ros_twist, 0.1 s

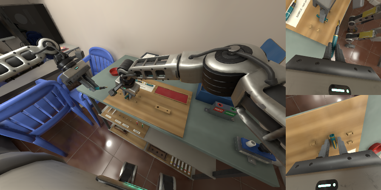R 455 195 32, 22 19 -96, 22 95 24, 27. L 390 334 116, 0 -57 -82, -100 0 0, 12. Base. Head 14 47. Camera 117 20 431, 66 17 -73, 25 -97 0

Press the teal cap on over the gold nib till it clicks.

right_twist: {linear: {x: 0.000, y: 0.000, z: 0.000}, angular: {x: 0.01, y: 0.00, z: 0.03}}
right_gripper: {position: 0.000}
left_twist: {linear: {x: 0.000, y: 0.000, z: 0.000}, angular: {x: 0.00, y: 0.00, z: 0.00}}
left_gripper: {position: 0.000}
cmd_vel: {linear: {x: 0.000, y: 0.000}, angular: {z: 0.00}}
head: {pan: 0.00, tilt: 0.00}
